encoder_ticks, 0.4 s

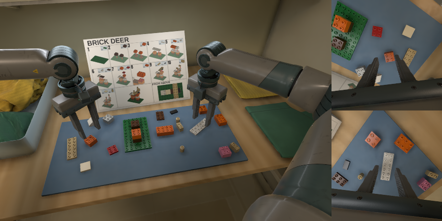R joints 86 54 -89 97 87 -88 -87, 620 -367 53, 0 0 -100, -78 -63 0, 48. L joints 95 21 -98 100 -87 83 -57, 585 38 74, 0 0 -100, -70 72 0, 48. Torso joints 588. Camera 94 -183 585, 74 -7 -67, -10 -100 -1
3031,2668,1035,3151,3042,1046,1062,48,3131,2282,929,3182,1061,2987,1397,48,588

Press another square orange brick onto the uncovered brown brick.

3031,2668,1035,3151,3043,1045,1062,48,3121,2296,917,3188,1049,2975,1430,48,587
